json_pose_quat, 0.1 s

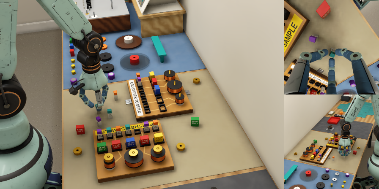R 226 90 43, -2 -1 -100, -18 98 -1, 22, tips 0 -19 146, 17 10 147, -16 10 146. Base. Camera 224 -832 809, 14 77 -63, 98 -21 -5
{"arm": {"position": [0.226, 0.090, 0.043], "rotation": [0.008, 0.091, -0.996, 0.004], "gripper": 0.022, "thumb": [0.000, -0.019, 0.146], "index": [0.017, 0.010, 0.147], "middle": [-0.016, 0.010, 0.146]}, "base": [0.000, 0.000, 0.000]}

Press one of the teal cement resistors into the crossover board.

{"arm": {"position": [0.226, 0.090, 0.041], "rotation": [0.007, 0.089, -0.996, 0.004], "middle": [-0.016, 0.009, 0.146]}}
